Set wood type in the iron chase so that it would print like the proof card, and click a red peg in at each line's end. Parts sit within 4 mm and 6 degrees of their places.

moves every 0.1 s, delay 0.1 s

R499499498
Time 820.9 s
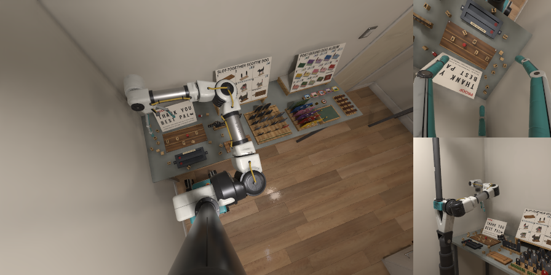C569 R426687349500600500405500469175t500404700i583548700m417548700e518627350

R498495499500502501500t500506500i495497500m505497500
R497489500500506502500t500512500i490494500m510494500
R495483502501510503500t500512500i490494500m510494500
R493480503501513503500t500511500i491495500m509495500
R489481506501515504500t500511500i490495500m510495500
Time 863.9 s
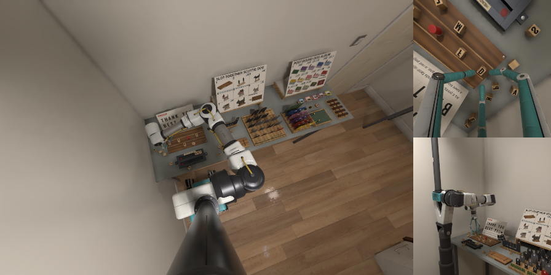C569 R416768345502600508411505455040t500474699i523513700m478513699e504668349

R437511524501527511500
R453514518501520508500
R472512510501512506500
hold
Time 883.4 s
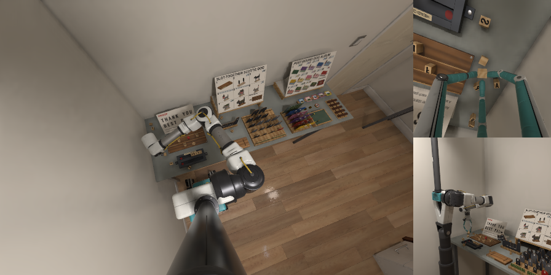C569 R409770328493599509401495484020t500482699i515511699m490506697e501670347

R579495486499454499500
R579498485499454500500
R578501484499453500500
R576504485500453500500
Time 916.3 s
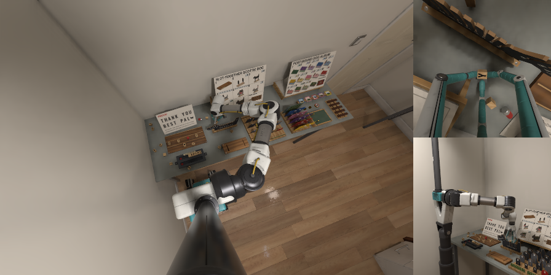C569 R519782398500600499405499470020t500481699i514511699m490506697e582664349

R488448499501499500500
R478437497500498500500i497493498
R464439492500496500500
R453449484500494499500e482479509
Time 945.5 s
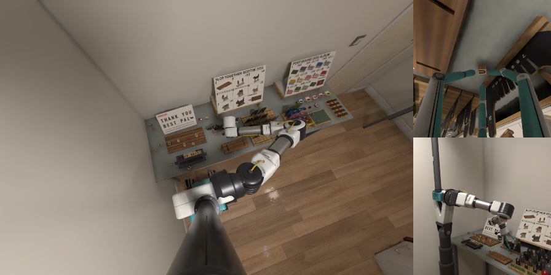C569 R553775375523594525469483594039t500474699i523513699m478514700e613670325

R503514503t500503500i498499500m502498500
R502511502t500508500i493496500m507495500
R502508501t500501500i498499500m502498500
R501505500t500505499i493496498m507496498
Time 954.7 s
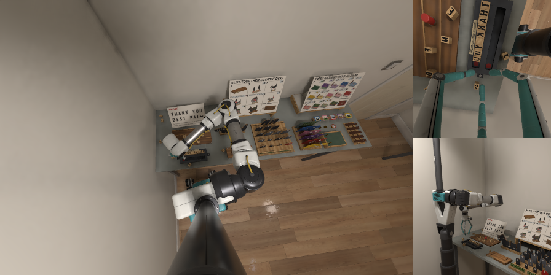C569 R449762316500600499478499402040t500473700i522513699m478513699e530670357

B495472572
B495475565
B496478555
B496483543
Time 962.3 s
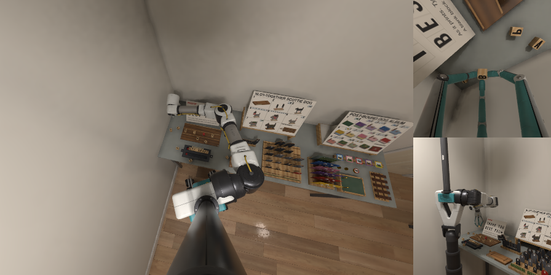C569 R433766410489596527402493482019t500482699i517510700m491505697e523677353

R492497417500544498500
R494503416502545498500e476515490
R495508418503544498500
R497517425505541498500
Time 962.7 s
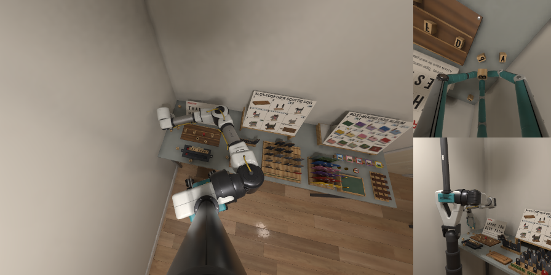C569 R432766384504596529405495530019t500482699i517510700m491505697e519679352

R497524437505537498500
R496532457505529498500
R494533476504520499500
R495528490502511499500
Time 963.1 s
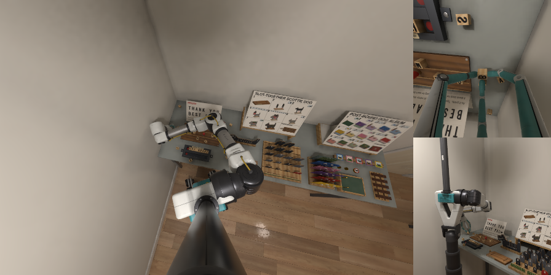C569 R432773365518594530423494564019t500482699i517510700m491505697e510687346

R496520496501505500500
R498512498
R499507499
R500504499
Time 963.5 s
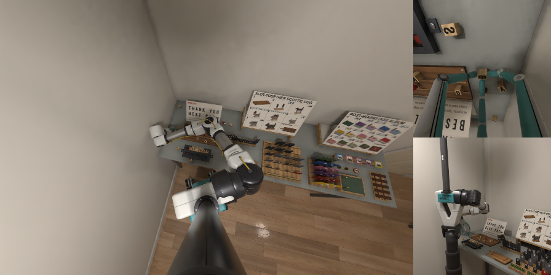C569 R431780364520593530428494569019t500482699i517510700m491505697e506692342

hold
hold
hold
hold
hold
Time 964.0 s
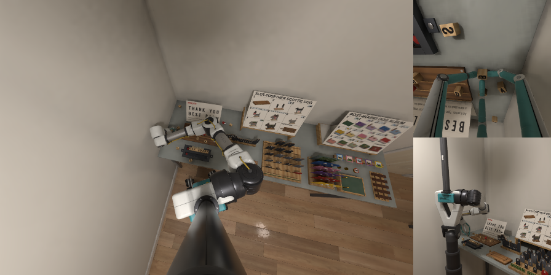C569 R431781364520593530427493569019t500482699i517510700m491505697e506693342

R499500499
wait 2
R500499500t500505499i496494499
Rt500502500i499498500
R500498501t500499500i501500500
R499497500i501500500m499501500
R498491496500499500500t500498499i502501499m498501500
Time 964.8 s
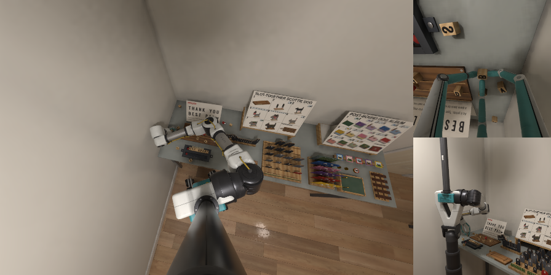C569 R431781364520593530427493568020t500481700i517511700m491505697e506693342

R497484493499496499500t500498500m497502500e499490504
R498481491496485497500t500494500i505502500m492504501e503485508
R499481492493473495500m490506501e507481511
R500486492491461494500t500496500i503501500m491505502e511481513
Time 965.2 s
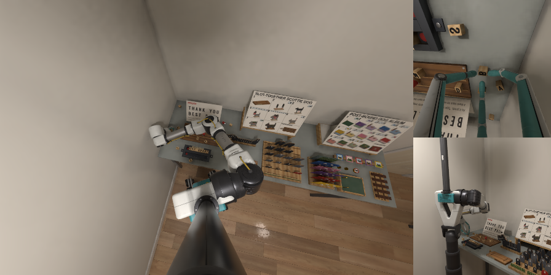C569 R430777363519594530422496562030t500476699i521512699m486508698e507691343

R500490492489453493500m494504501e513481513
R499494491489449493500t500499500m497502501e513482512
R500497491490448493500e512483511
R500500491492454494500
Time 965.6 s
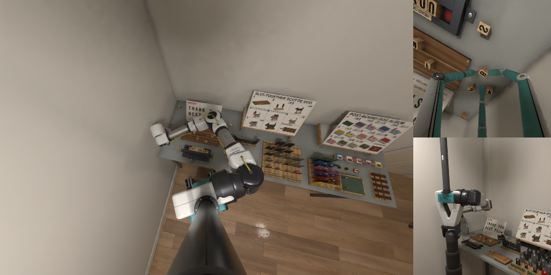C569 R430774360511596526402507516039t500474699i523513699m478513699e511685348

R500501493494463495500
R500502495496477497500
R499500497498488499500
hold
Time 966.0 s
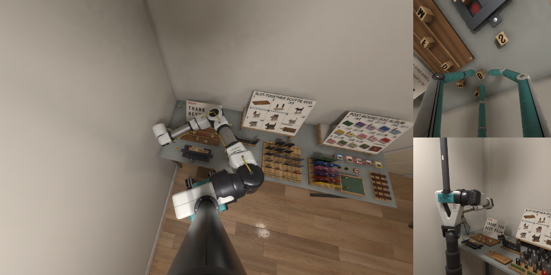C569 R430775358506597524404512476040t500474699i523513699m478513699e513681350

R499499499
hold
hold
R499505499500503500500
R498511500500505500500
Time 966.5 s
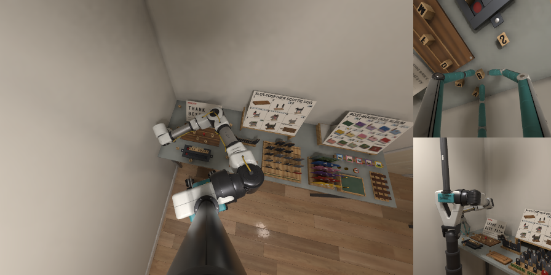C569 R430775358506597523404512474040t500474699i523513699m478513699e514681350

R498516501500505500500
R499516502t500503500i498499500m502499500
R500513501t500508500i493496500m507496500
R501509501t500504500i498499500m501499500
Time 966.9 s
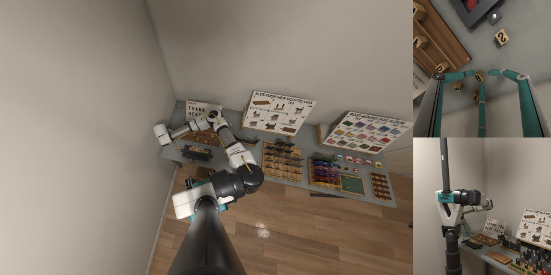C569 R429780359507597523403512479037t500475699i522512699m479513699e513684349

R500505500t500505499i494496499m506496499
Rt500505498i493496498m507496498
hold
hold
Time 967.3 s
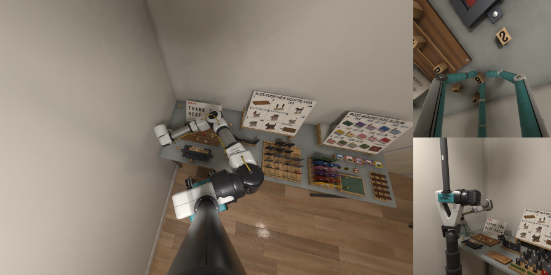C569 R429782359507597523403512479023t500481699i514508698m484510699e513685348

Rt500504500m504495499
Rm504494499
Ri499500500
hold
R499493499
R499481498
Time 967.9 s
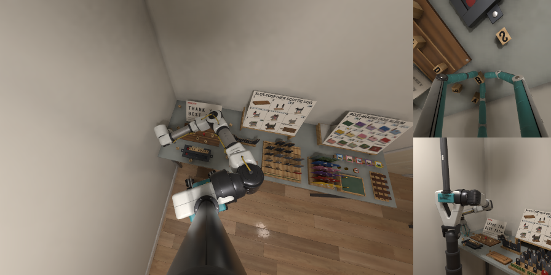C569 R429781359507597523403512479021t500481699i511506697m485510699e512685348

R501464497e503480508
R503447494e506472511
R508443490t500505498m503493498e510470512
R515450486e515476511
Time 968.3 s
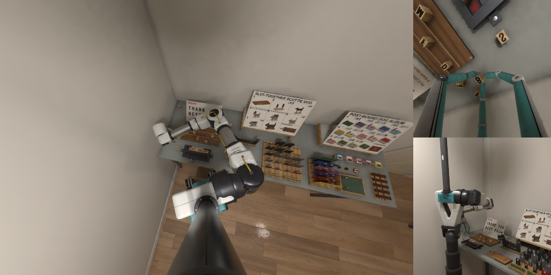C569 R430773359506597523403511479021t500481699i511506697m485510699e514680350

R524466480500500499500e521483510
R533481472
R534495470
R529506474
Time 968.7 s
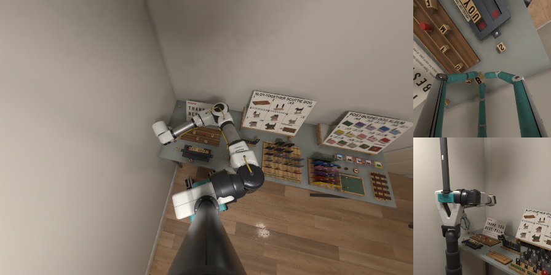C569 R436760353506597523403511479021t500482699i511506697m483510699e520674354

R519509482
R509507490
hold
hold
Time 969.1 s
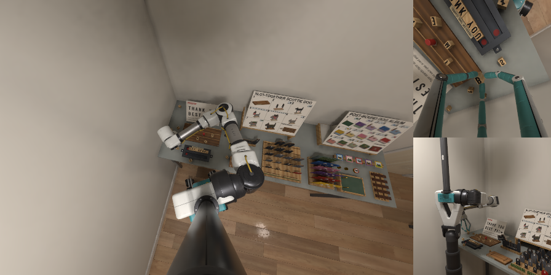C569 R444762347507597523403512479021t500482699i511506697m483510699e525676355

hold
hold
B497502500
B490508500
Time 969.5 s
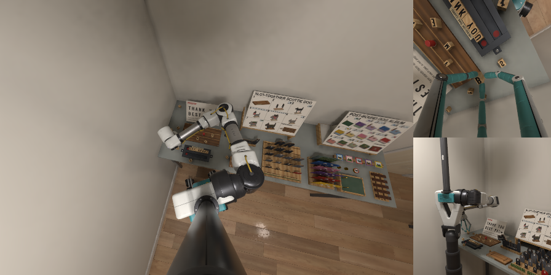C569 R444762346507597523403512479021t500482699i511506697m483510699e525676354

B479517500
B469527500
B460534500
Rt500503500m506493498 B455538501
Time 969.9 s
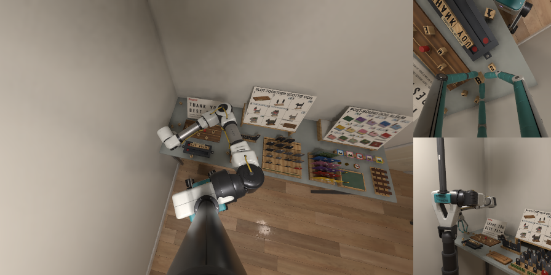C569 R441762345507597523403512479021t500482699i511506697m483510699e522676355

B452540501
B453539500
Rt500505499m504494498 B456535500
B462530500
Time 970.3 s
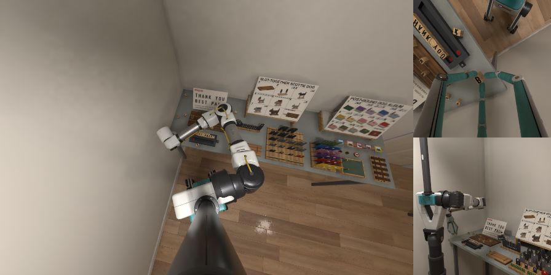C569 R443762346507597523403512479021t500480700i511506697m484509699e526676358

B471523500
B482515500
R502500502
hold
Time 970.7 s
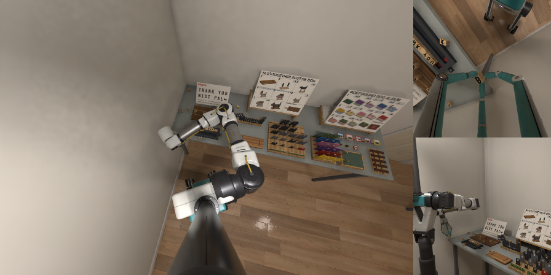C568 R446762348507597523403513479021t500481700i511506697m484509699e529676357

hold
hold
hold
hold
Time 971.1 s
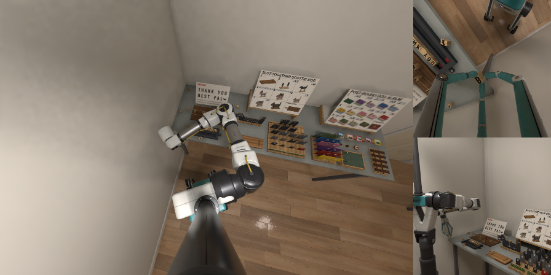C569 R444762347507597523403512479021t500481700i511506697m484509699e526676355

hold
hold
hold
hold
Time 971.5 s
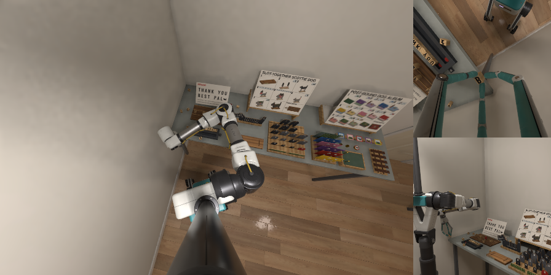C569 R444762347507597523403512479021t500481700i511506697m484509699e526676354

R501498499500501500500
R509493501499506501500
R520487504499513501500
R540485510498525502500
R558486515497536503500
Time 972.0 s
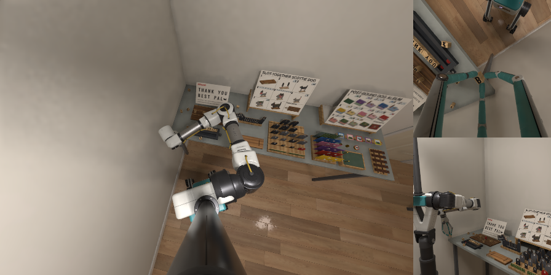C569 R446762347507597522402512482021t500481700i511506697m484509699e529676355

R572491520496545503500
R579494522496549502500e575499498
R581497522497551500500
R581499521498552498500
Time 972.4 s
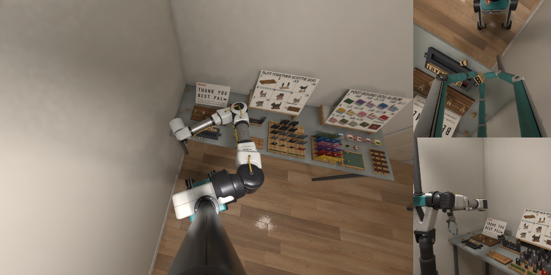C569 R467758353512598514404508527021t500481700i511506697m484509699e549676356

R581503521499552497500
R579508521500551495500
R573518520501547495500
R564529517501541494500e544506481
